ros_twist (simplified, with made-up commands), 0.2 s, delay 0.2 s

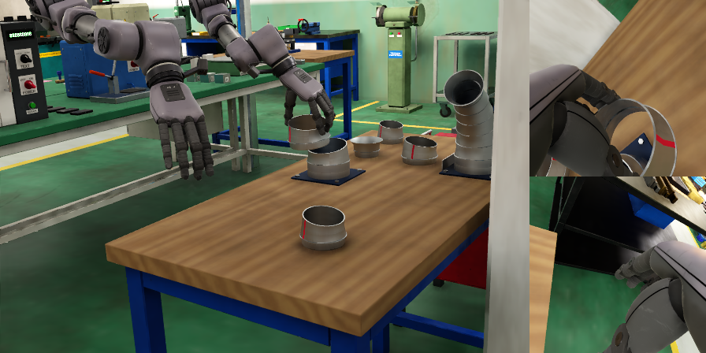R 623 0 215, 0 0 -100, 100 0 0, 96, tips 15 -12 123, 26 105 124, 5 106 125, -16 106 122, -40 102 103. L 248 417 164, -18 14 -98, -88 -47 9, 94, tips 15 7 125, 26 -102 126, 5 -102 125, -15 -98 122, -38 -95 107. Base. Camera 1634 -311 485, -88 39 -28, 42 91 -5

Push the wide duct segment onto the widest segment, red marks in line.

right_twist: {linear: {x: 0.000, y: 0.000, z: 0.000}, angular: {x: 0.00, y: 0.00, z: 0.00}}
right_gripper: {position: 0.096}
right_thumb: {thumb_x: 0.000, thumb_y: 0.000, thumb_z: 0.000}
right_index: {index_x: 0.000, index_y: 0.000, index_z: 0.000}
right_middle: {middle_x: 0.000, middle_y: 0.000, middle_z: 0.000}
right_ring: {ring_x: 0.000, ring_y: 0.000, ring_z: 0.000}
right_little: {little_x: 0.000, little_y: 0.000, little_z: 0.000}
left_twist: {linear: {x: -0.082, y: 0.104, z: -0.017}, angular: {x: 0.02, y: 0.28, z: -1.36}}
left_gripper: {position: 0.078}
left_thumb: {thumb_x: 0.000, thumb_y: 0.000, thumb_z: 0.000}
left_index: {index_x: 0.000, index_y: 0.000, index_z: 0.000}
left_middle: {middle_x: 0.000, middle_y: 0.000, middle_z: 0.000}
left_ring: {ring_x: 0.000, ring_y: 0.000, ring_z: 0.000}
left_little: {little_x: 0.000, little_y: 0.000, little_z: 0.000}
cmd_vel: {linear: {x: 0.000, y: 0.000}, angular: {z: 0.00}}
